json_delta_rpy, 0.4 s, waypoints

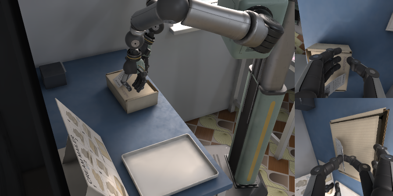R 523 -102 943, 51 20 -84, -77 -32 -55, 0, tips 0 -9 143, 23 78 145, 0 2 145, -23 79 145. L 518 63 951, 4 2 -100, 91 40 4, 13, tips 0 16 145, 23 -14 147, 0 -14 147, -23 -14 147. Base. Camera 548 1230 1820, -6 -78 -62, -100 7 1

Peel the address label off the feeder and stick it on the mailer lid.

{"right": {"position": {"x": -14.8, "y": -4.7, "z": -24.8}, "rotation": {"roll": 0.1, "pitch": -0.1, "yaw": 0.0}, "thumb": {"thumb_x": 0.0, "thumb_y": 25.1, "thumb_z": -15.4}, "index": {"index_x": 0.0, "index_y": 0.6, "index_z": -0.3}, "middle": {"middle_x": 0.0, "middle_y": -37.0, "middle_z": -30.0}, "ring": {"ring_x": 0.0, "ring_y": -1.3, "ring_z": -0.2}}, "left": {"position": {"x": 21.0, "y": -36.3, "z": -3.2}, "thumb": {"thumb_x": 0.0, "thumb_y": -0.1, "thumb_z": 0.1}, "index": {"index_x": 0.0, "index_y": -0.3, "index_z": 0.1}, "middle": {"middle_x": 0.0, "middle_y": -0.2, "middle_z": 0.1}, "ring": {"ring_x": 0.0, "ring_y": 0.5, "ring_z": -0.5}}, "base": {"forward": -0.1, "left": 0.1, "turn_left": 0.0}}
